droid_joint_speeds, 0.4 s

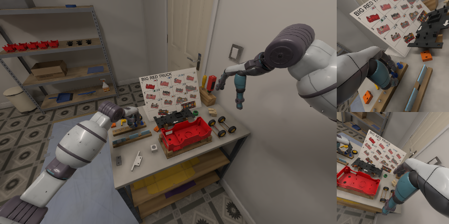R joints 82 58 -44 119 64 -84 33, 682 -245 340, 0 0 -100, 96 29 0, 119, tips 21 -14 152, 30 130 154, 6 130 154. L joints 49 33 -27 99 30 -67 17, 788 228 46, 9 -1 -100, -97 21 -9, 25, tips 22 -35 153, 33 -81 155, 9 -80 155. Torso joints 489. Base. Camera 194 2 663, 76 2 -66, 2 -100 0

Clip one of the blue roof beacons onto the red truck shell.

[0.00, 0.00, 0.00, 0.00, 0.00, 0.00, 0.00, 0.00, 0.000, 0.000, 0.000, 0.000, 0.000, 0.000, 0.000, 0.000, 0.000, 0.00, 0.00, 0.00, 0.00, 0.00, 0.00, 0.00, 0.91, 0.000, -0.014, 0.000, 0.000, 0.020, 0.000, 0.000, 0.020, 0.000, 0.000, 0.000, 0.000, 0.000]
